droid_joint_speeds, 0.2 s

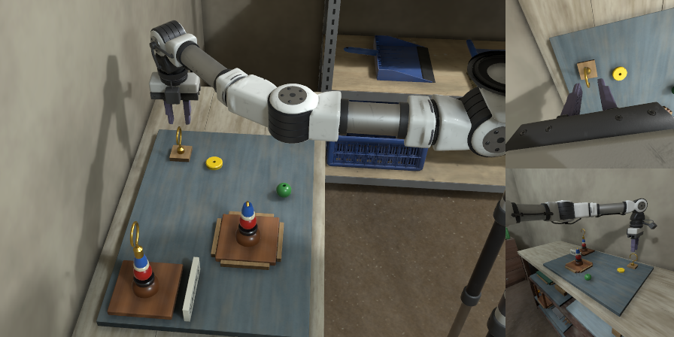R joints -19 88 86 51 92 91 43, 916 -84 139, 0 -2 -100, -97 -26 1, 30. Torso joints 661. Base. Camera 375 946 1045, 24 -69 -68, -95 -32 -1

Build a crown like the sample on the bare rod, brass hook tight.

[0.10, -0.02, 0.03, -0.17, 0.03, -0.02, 0.13, 0.73, 0.000, 0.000, 0.000, 0.00]
